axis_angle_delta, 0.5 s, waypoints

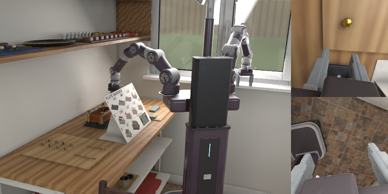R 304 -451 235, 0 0 -100, 0 -100 0, 94. L 432 501 106, 0 1 -100, -60 -80 0, 36. Base. Camera -1746 669 717, 95 -17 -26, -17 -98 2

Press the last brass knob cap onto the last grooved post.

left position: 3.0 -3.9 -3.5; rotation: -0.39 -0.55 0.74 0.7
base: 0.0 0.0 0.0
